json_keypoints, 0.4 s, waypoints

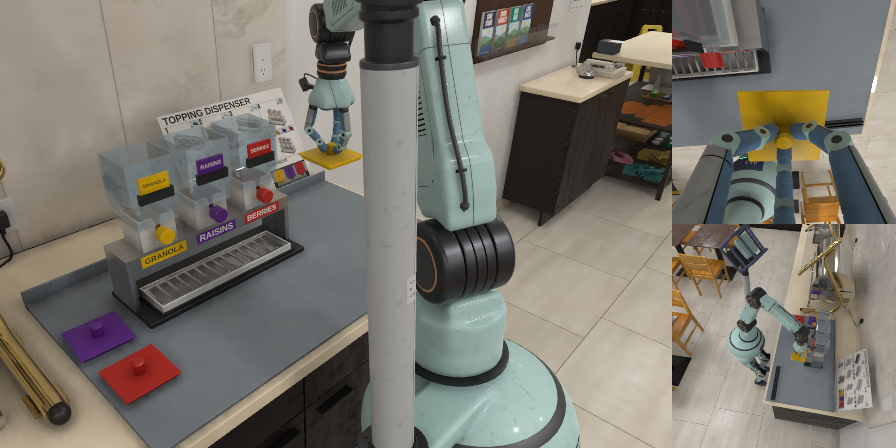R 430 -189 283, 0 -1 -100, -55 -83 0, 15, tips 0 -16 146, 13 7 146, -13 8 146. Base. Camera -340 590 698, 61 -63 -49, -71 -70 1
{"arm": {"points": [429.9, -188.3, 403.2, 439.8, -174.7, 283.1, 420.6, -203.5, 283.3], "thumb": [0.0, -15.6, 145.7], "index": [13.5, 7.4, 146.1], "middle": [-12.9, 7.7, 145.9]}, "base": [0.0, 0.0, 0.000]}

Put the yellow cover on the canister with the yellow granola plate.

{"arm": {"points": [465.1, -70.0, 479.6, 477.5, -51.9, 359.6, 454.3, -89.4, 359.6], "thumb": [0.0, 12.2, 127.8], "index": [-21.4, -12.4, 117.1], "middle": [20.1, -12.1, 117.0]}}
